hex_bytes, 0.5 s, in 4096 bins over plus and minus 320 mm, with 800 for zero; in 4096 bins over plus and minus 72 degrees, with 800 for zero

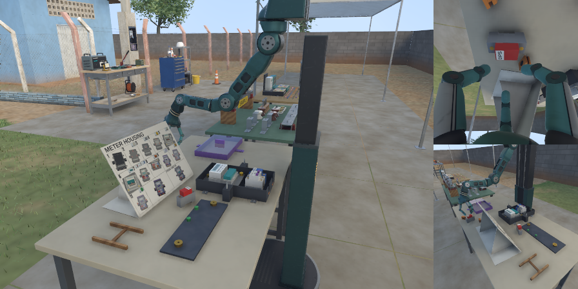R -256 537 1517, -7 91 -41, 77 -21 -60, 63, tips 0 -40 152, 35 20 152, -34 20 152. Base. Camera 646, 0 34 94, 100 0 0

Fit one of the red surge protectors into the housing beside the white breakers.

8327FA80980C80A80D92C800800800800800800800800800800800800
